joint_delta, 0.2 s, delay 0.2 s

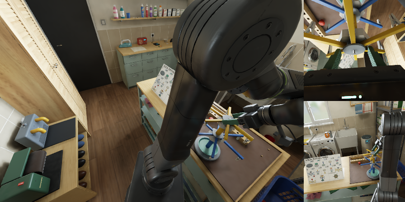R joints 69 15 89 35 87 71, 258 -308 324, 48 35 -81, -58 81 0, 66. Torso joints 525. Base. Camera -88 10 712, 73 10 -68, 13 -99 0

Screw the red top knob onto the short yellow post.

R474499423478570520500 B500500500
